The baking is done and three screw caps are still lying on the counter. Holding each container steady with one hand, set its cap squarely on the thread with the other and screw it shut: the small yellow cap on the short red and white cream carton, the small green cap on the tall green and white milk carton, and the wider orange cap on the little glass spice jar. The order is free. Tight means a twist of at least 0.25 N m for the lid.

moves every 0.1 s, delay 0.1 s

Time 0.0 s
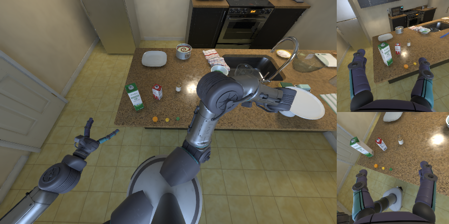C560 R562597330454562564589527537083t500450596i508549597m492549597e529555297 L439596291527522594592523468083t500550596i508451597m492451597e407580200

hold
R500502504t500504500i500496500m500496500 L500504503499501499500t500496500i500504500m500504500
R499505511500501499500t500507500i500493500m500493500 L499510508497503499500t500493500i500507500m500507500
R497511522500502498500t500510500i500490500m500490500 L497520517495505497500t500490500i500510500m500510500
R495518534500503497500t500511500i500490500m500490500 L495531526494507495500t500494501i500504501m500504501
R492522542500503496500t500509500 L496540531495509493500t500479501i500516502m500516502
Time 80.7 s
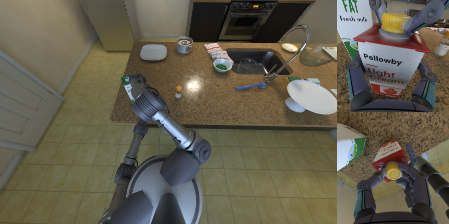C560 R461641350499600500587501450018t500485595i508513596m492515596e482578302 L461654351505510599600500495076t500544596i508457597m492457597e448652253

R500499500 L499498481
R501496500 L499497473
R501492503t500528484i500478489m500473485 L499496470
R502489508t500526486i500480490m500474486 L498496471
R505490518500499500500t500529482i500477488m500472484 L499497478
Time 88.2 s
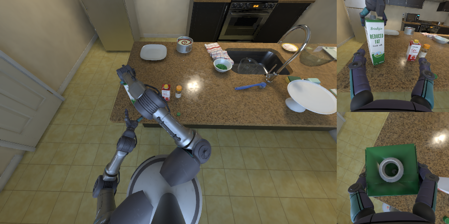C560 R440623374474581553590500545067t500459596i508537597m492537597e483581306 L456627324508511599600499492083t500550596i508451597m492450597e427652242

Rt500532496i500478498m500477498
Rt500532495i500474498m500475498
Rt500532494i500473497m500473497
Ri500473496
hold
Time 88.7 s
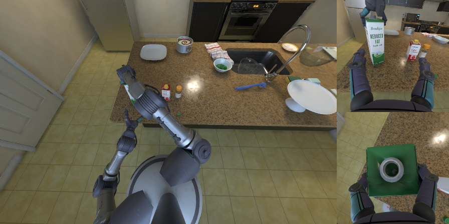C560 R440623374474581553589500545060t500464596i508535597m492535597e483582306 L456627324508511599600499492083t500550596i508451597m492450597e427652242

hold
R501498500
R501495500
R500492499500499500500
R500489498501497500500
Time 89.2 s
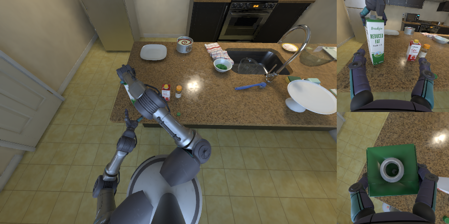C560 R440623374474581552589500545059t500464596i508535597m492535597e483581306 L456627324508511599600499492083t500550596i508451597m492450597e427652242

R502487494501494500500
R504488492500491501500
R507488489500488501500
R509490486500486500500
R511494484500484500500
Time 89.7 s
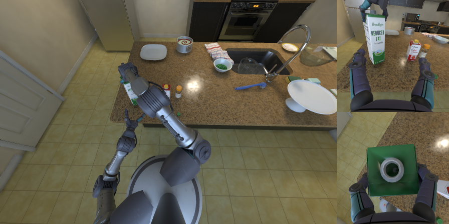C560 R441618370466581548581500558059t500464596i508535597m492535597e489573304 L456627324508511599600499492083t500550596i508451597m492450597e427652242

R513497482500482500500
R514497482500481500500
R514497482500481500500
R514497482500482500500
R514497482500482500500
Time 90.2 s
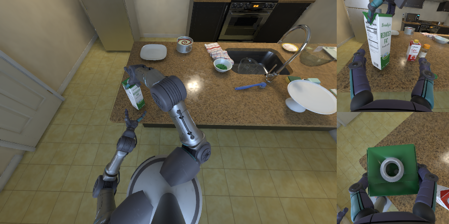C560 R448618361452581533557500582059t500464596i508535597m492535597e503564306 L456627324508511599600499492083t500550596i508451597m492450597e427652242

R515497483500481500500
R515498483500481501500
R514498483500482501500
R513498484500483500500
R511500487500486500500
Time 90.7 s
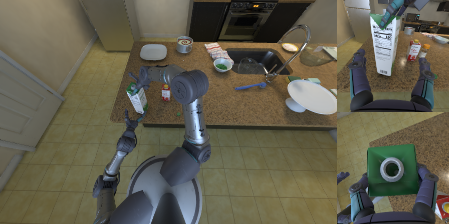C560 R455618352443581515526500597059t500464596i508535597m492535597e517562309 L456627324508511599600499492083t500550596i508451597m492450597e427652242

R509502489500489500500
R507504492500492500500
R505505494500494500500
R503505497
R502505499
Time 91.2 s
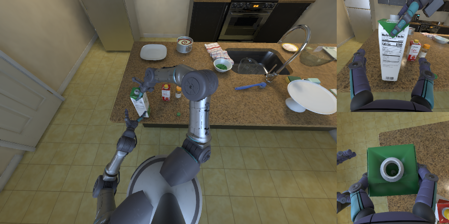C560 R458621348441581505509500600059t500464596i508535597m492535597e522564312 L456627324508511599600499492083t500550596i508451597m492450597e427652242

R501503499
R501501499
hold
hold
hold
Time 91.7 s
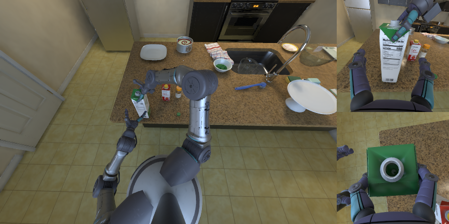C560 R459623348441581505509500600059t500464596i508535597m492535597e522564312 L456627324508511599600499492083t500550596i508451597m492450597e427652242

R500501500t500516500i500486500m500486500
Rt500500501i500500501m500500501
Rt500499500i500501500m500501500
hold
Rt500501500i500500499m500501500
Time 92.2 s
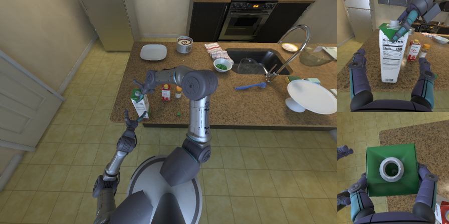C560 R459623348441581505509500600065t500461596i508537597m492537597e522564313 L456627324508511599600499492083t500550596i508451597m492450597e427652242

Rt500501500i500501500
Rt500497500i500505500m500505500
Rt500493500i500509500m500508500
Rt500490500i500510500m500510500
Rt500492499i500506499m500506499
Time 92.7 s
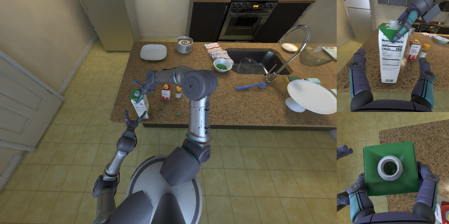C560 R459623348441581505509500600077t500455596i508543597m492543597e522564313 L456627324508511599600499492083t500550596i508451597m492450597e427652242

Ri500502500
hold
Rt500502501
hold
Rt500503501
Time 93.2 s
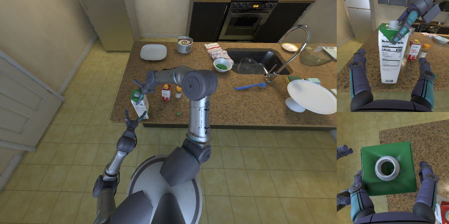C560 R459623348441581505509500600083t500449595i508547597m492547597e522564313 L456627324508511599600499492083t500550596i508451597m492450597e427652242

Rt500503501
R502497500t500503501
R505493499t500503501
R510486499
R517479499
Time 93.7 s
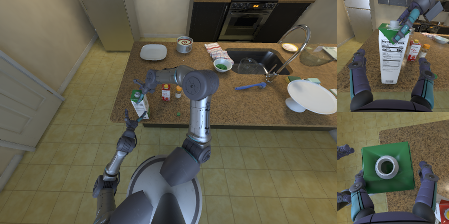C560 R460621347441581505509500600083t500452596i508547597m492547597e524563311 L456627324508511599600499492083t500550596i508451597m492450597e427652242

R523479498502497498500
R527487498504493495500t500499500
R530502498507487492500e519499497
R533518499510481489500e518503502
R536528500512478487500e514505504
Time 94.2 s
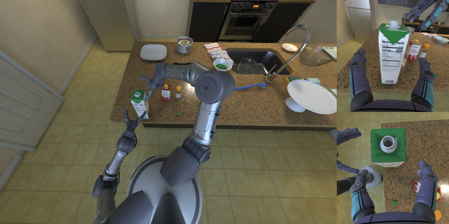C560 R474617347448585504494492599083t500452596i508547597m492547597e534561308 L456627324508511599600499492083t500550596i508451597m492450597e427652242

R536532499511476485500e512506504
R536534499510474485500e510507506
R536535499509473485500
R536535499508473486500
R537534499506473486500
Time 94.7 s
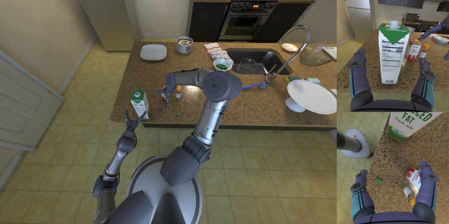C560 R494635346471596502446482582083t500451596i508547597m492547597e539565311 L456627324508511599600499492083t500550596i508451597m492450597e427652242

R537534499504473486500
R536535499503472486500
R532533500502475487500
R526530500501480490500
R518525499501486493500
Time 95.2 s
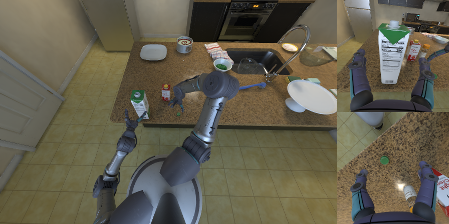C560 R513654346495600500411496545083t500451596i508547597m492547597e539571317 L456627324508511599600499492083t500550596i508451597m492450597e427652242

R509517499501493496500
R503509500500497498500
R501503500
hold
hold
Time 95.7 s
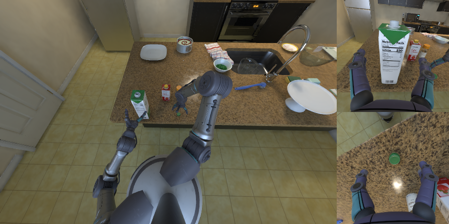C560 R517660346500600500406500535083t500451596i508547597m492547597e538573319 L456627324508511599600499492083t500550596i508451597m492450597e427652242

hold
hold
R498506500t500502500i500499500m500498500 L501500505
R497514501t500505500i500495500m500494500 L501501512500499501500
R498521501t500509500i500492500m500491500 L501502521
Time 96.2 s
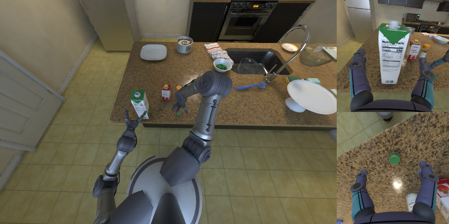C560 R517662346500600500406500535083t500453596i508547597m492546597e536574321 L456627326507511599600500493083t500550596i508451597m492450597e428651244

R498524500t500510500i500490500m500489500 L502503527501499500500
R499519500t500510500i500489500m500489500 L502503528
R500511500t500508500i500489500m500489500 L502503527
R500505500t500506500i500489500m500489500 L502502523e511493514
Rt500505500i500491500m500495500 L501501518
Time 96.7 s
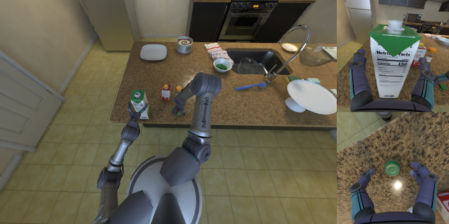C560 R516671346500600500407500535054t500466596i508532597m492531597e532580325 L457629340506510599600500494083t500550596i508451597m492450597e434647252

Rt500506500i500496500m500495500 L500501511
Rt500507500i500496500 L500500506
Rt500503500i500494499m500493499 L501500503
Rt500497500i500499500m500499500
Rt500499500
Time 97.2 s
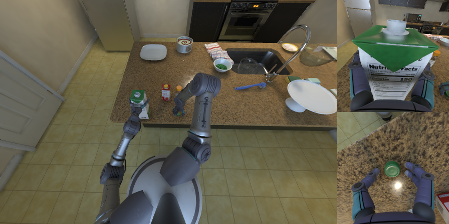C560 R516671346500600500407500535039t500473596i508523597m492523596e532580325 L457629345506510599600500494083t500550596i508451597m492450597e435645254

Rt500503500
Rt500510498i500492498m500493499 Lt500497500i500502500m500502500
Rt500502500i500496500m500497500 Lt500494500i500505500m500506500
Rt500502500i500495500m500495500 Lm500505500
Rt500503501i500496501m500496501 Lt500495500i500504499m500504499
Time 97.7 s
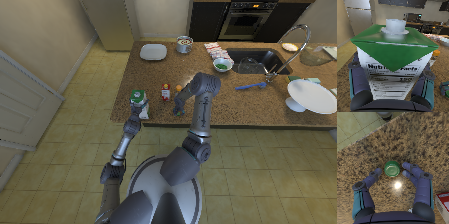C560 R516671346500600500407500535032t500476596i508520596m492520596e532580325 L458629345506510599600500494080t500546596i508454597m492454597e435645254

Rt500505500i500495500m500496500 Lt500496500i500504499m500504499
Rt500505500i500495500m500495500 Li500505500m500504500
Rt500506500i500494500m500495500 Lt500497500i500505500m500505500
Rt500506500m500495500 Li500506500m500505500
Rt500500499i500499500m500495500 Lt500497500i500505500m500505500
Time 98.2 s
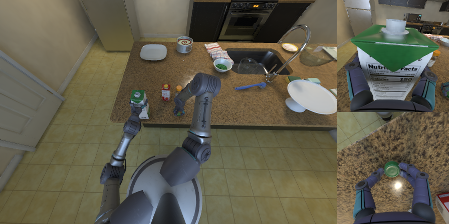C560 R516671346500600500407500535023t500481597i508515597m492515597e532580325 L457629345506510599600500494069t500540596i508461597m492460597e435645254

Rt500511496i500491497m500492497 Lt500497500i500501500m500501500
Rt500522490i500483493m500485494 Lt500497500i500499500m500499500
Rt500526487i500480491m500483492 Lt500491501i500510501m500510501
Rt500521491i500484493m500486494 Lt500479500i500521500m500521500
Lt500470496i500530497m500529497
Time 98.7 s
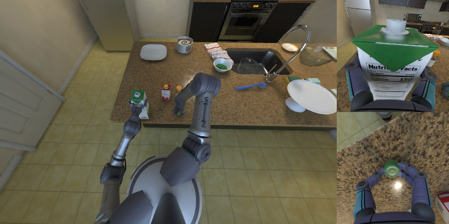C560 R516671346500600500407500535019t500483595i508514597m492513597e532580325 L457629345506510599600500494064t500537596i508462597m492462597e435645254

Rt500519492 Li500528497m500527497
Lt500469494i500527496m500527496
hold
hold
hold
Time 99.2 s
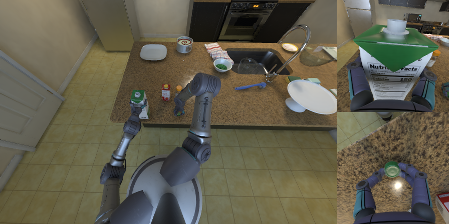C560 R516671346500600500407500535019t500483595i508514597m492513597e532580325 L457629345506510599600500494060t500535596i508465597m492464597e435645254

R500493500
R498486500501499501500
R492477499504495502500
R485469499507490503500e504479484
R475465500511484504500
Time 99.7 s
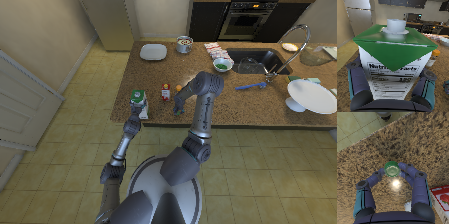C560 R513664346498600504405497531019t500483595i508514597m492513597e534573320 L457629345506510599600500494060t500535596i508464597m492464597e435645254

R467464500514479504500
R463463500515476503500
R462463500514476502500
R462464500511476500500
R461464501509476497500m500485493
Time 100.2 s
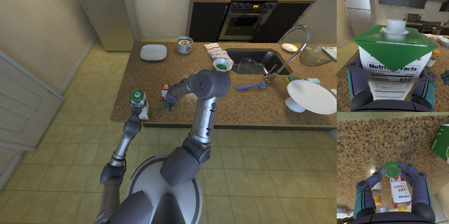C560 R495644347487596525401489488019t500483595i508514597m492513597e530563310 L457629345506510599600500494060t500535596i508464597m492464597e435645254

R461464502506476495500
R461464502503476493500
R461464502499477492500
R461464502496477490500
R461464502492476489500
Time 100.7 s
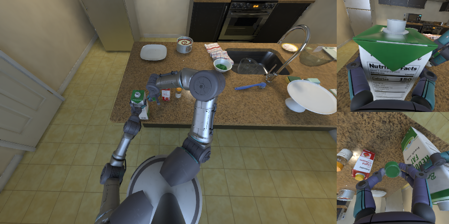C560 R473625348487596524416502446019t500483595i508514597m492513596e523564312 L457629345506510599600500494060t500535596i508464597m492464597e435645254

R460464502490476490500t500521491i500483493 L502500500500500500500t500473495i500530496m500529496
R463470501489478491500t500527487i500484493 Lt500477496i500535495m500534496
R470477501490481492500t500525489i500486494m500488495 Lt500474495i500531496m500530496
R480485501492487494500t500522491i500486494m500489496 Lt500472495i500528496m500528497
R489493501495493497500t500520492m500487495
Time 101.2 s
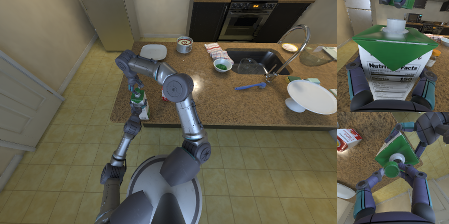C560 R455609348498600503444502417019t500483596i508514597m492513596e500574315 L458629345506510599600500494060t500536596i508465597m492465597e435646254

R495498501498497499500t500519492i500484493m500486494
hold
hold
hold
R503501499
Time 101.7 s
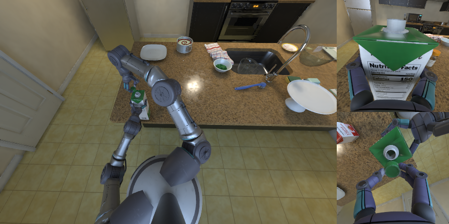C560 R453608348500600500448500415019t500483596i508514597m492513596e497576315 L458629345506510599600500494060t500536596i508465597m492465597e435646254

R506504497
R509507496500499500500
R510509495
R507508496500497500500
R503506498500494500500
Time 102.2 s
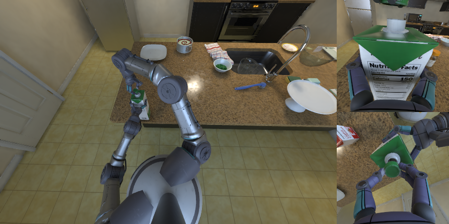C560 R457612346500600500449500414019t500483596i508514597m492513596e504572316 L458629345506510599600500494060t500536596i508465597m492465597e435646254

R500504500500491500500
R500504500500487500500
R500504500500485500500
R500503500500484500500
R500503500500487500500 Lt500469495i500526497m500525497
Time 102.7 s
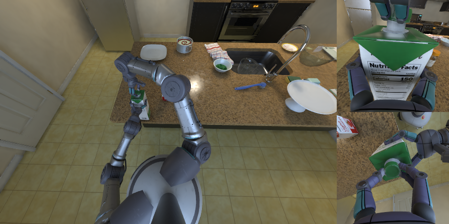C560 R457614346500600500469500405019t500483596i508514597m492513596e505573317 L458629345506510599600500494060t500536596i508465597m492465597e435646254

R500502500500491500500
hold
Rt500521491i500483493m500485494
hold
hold
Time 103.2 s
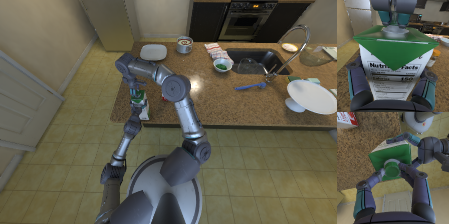C560 R457615346500600500480500402019t500483596i508513596m492513596e505574318 L458629345506510599600500494060t500536596i508465597m492465597e435646254

R500500500500511500500t500526486i500479490m500480491
R500500500500524500500t500528484i500478489m500479490
R500500500500537499500i500477489
R500500501500548499500
R500500501501555500500
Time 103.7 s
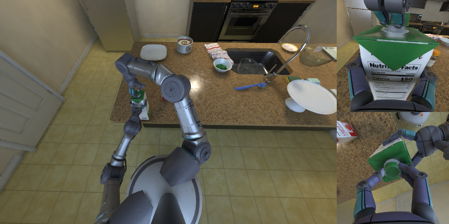C560 R457615346500600499441500419019t500483596i508513596m492513596e504572316 L458629345506510599600500494060t500536596i508465597m492465597e435646254

R500500501501558500500t500529482i500476487m500477488e497497495
R500500500500559500500t500530481i500475486m500476487
R500500501500559500500t500531479i500474485m500475486
R500500501500559500500
R501500500500559500500i500473485
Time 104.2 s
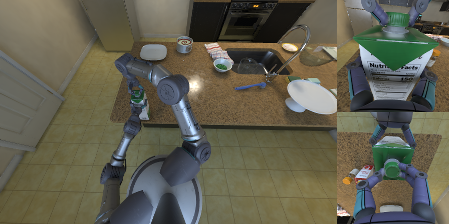C560 R457615346500600500401500514018t500484595i508513596m492513596e501570312 L458629345506510599600500494060t500536596i508465597m492465597e435645254

R501500500500559500500
R500500500500558500500
R500500500500558500500
R501500500500559500500
R501500500500559500500
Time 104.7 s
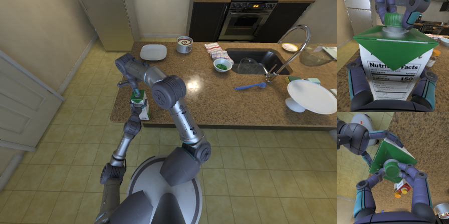C560 R458615346500600500467500594018t500484595i508513596m492513596e497569308 L458629345506510599600500494060t500536596i508465597m492465597e435645254

R501500500500559500500
R500500499500559500500
R500500499500559500500
R500500499500559500500t500532478i500472483m500474485
R500500500500558500500
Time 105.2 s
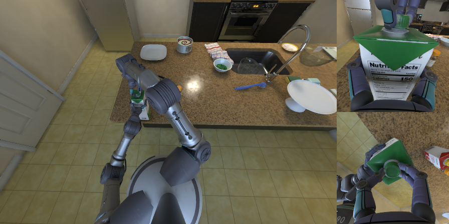C560 R458615346500600500569500572018t500484595i508513596m492513596e493568303 L458629345506510599600500494060t500536596i508465597m492465597e435645254

R500500499500555500500
R500500499500550500500
R500500499500540500500
R500500500500530500500t500533476i500471482m500473483
R500499500500517500500m500473484
